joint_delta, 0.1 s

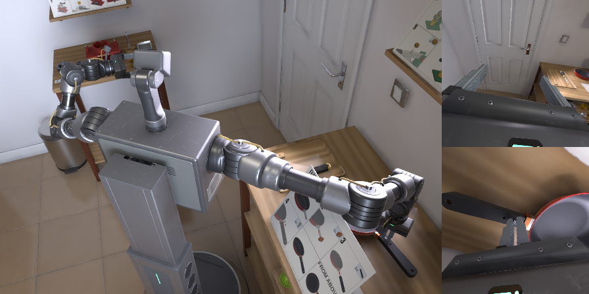R joints 71 105 -96 84 -66 7 84, 187 -756 925, 0 0 -100, 24 97 0, 7. L joints 20 54 28 125 -69 11 -103, 495 349 1241, 67 -72 -15, -74 -67 -12, 110. Torso joints 795. Base. Camera -673 -568 2162, 63 31 -71, 37 -92 -7

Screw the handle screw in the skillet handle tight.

R554500468492480488783493 L499499501501500499500500 T501 B500500500
